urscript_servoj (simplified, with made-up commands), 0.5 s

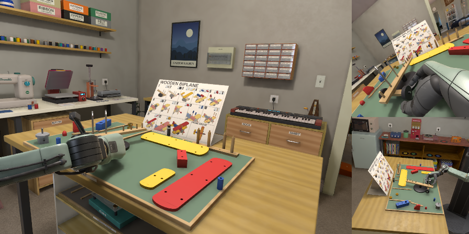R joints 83 -16 113 64 -66 2, 355 -318 51, 86 27 -43, 30 -95 0, 32, tips 20 21 148, 19 91 150, 8 52 89, -13 48 80. Torso joints 665. Base. Camera -401 -254 332, 89 -41 -22, -41 -91 5
servoj([1.4474, -0.2779, 1.9754, 1.1123, -1.1441, 0.0399])
rq_move(185)
set_thumb([0.020, 0.021, 0.148])
set_index([0.019, 0.091, 0.150])
set_middle([0.008, 0.052, 0.089])
set_ring([-0.013, 0.048, 0.080])
set_torso([0.665])
set_base([0.000, 0.000, 0.0000])

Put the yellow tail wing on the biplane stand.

servoj([1.5851, -0.2818, 2.1270, 0.9465, -1.2389, 0.2126])
rq_move(213)
set_thumb([0.020, 0.029, 0.148])
set_index([0.021, 0.082, 0.150])
set_middle([0.008, 0.052, 0.090])
set_ring([-0.013, 0.048, 0.079])
set_base([0.000, 0.000, 0.0001])
